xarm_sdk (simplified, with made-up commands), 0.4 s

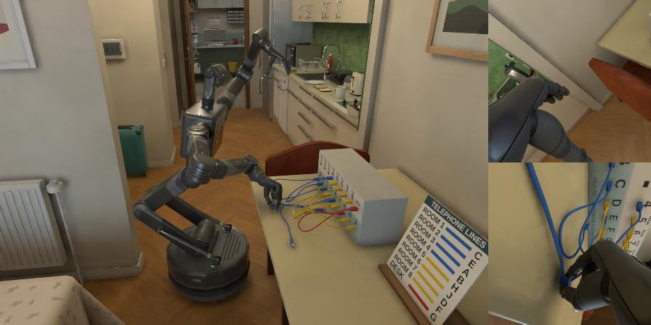R 437 -399 806, 14 -74 -66, 98 18 0, 0, tips 15 37 124, 16 57 125, 7 44 66, -10 40 58, -21 39 53. L 400 299 1266, 0 0 -100, -100 0 0, 96, tips 15 12 123, 21 -106 124, 4 -106 125, -13 -107 122, -28 -104 102. Base. Camera 511 -1634 1557, -15 90 -40, 99 15 -2
right.set_servo_cartesian([437.0, -398.8, 806.5, 180.0, 48.8, 100.5])
right.set_gripper_position(0)
right.move_thumb(14.8, 37.0, 123.8)
right.move_index(16.2, 57.5, 125.4)
right.move_middle(6.7, 43.8, 65.6)
right.move_ring(-9.6, 39.9, 58.3)
right.move_little(-21.1, 39.4, 52.8)
left.set_servo_cartesian([399.7, 298.6, 1265.8, 179.9, 0.0, -90.0])
left.set_gripper_position(850)
left.move_thumb(15.0, 12.0, 123.1)
left.move_index(21.1, -105.7, 124.2)
left.move_middle(4.0, -106.2, 125.3)
left.move_ring(-12.5, -106.9, 121.5)
left.move_little(-28.1, -104.4, 102.2)
base.move(0.0, 0.0, 0.0)

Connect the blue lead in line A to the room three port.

right.set_servo_cartesian([444.4, -393.3, 878.5, 194.9, 47.8, 121.9])
right.set_gripper_position(5)
right.move_thumb(18.8, 64.5, 111.4)
right.move_index(21.6, 30.1, 111.5)
right.move_middle(6.7, 44.8, 63.1)
right.move_ring(-10.5, 41.6, 56.6)
right.move_little(-21.1, 40.7, 51.4)
left.set_servo_cartesian([399.9, 298.6, 1265.8, 179.9, -0.1, -90.0])
